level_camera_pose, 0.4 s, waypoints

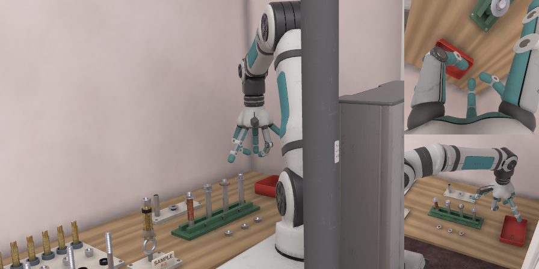R 140 381 1486, 0 100 0, -50 0 86, 32, tips 0 -24 133, 113 -37 129, 14 19 133, -14 19 133, -112 -37 129. Camera 1337, -1 20 98, 100 5 0
R535595621500600500450500586032t500500500i500500500m500500500r500500500l500500500

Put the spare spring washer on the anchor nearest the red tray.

R498598613500600500421500562031i500500499m499500500r500501500
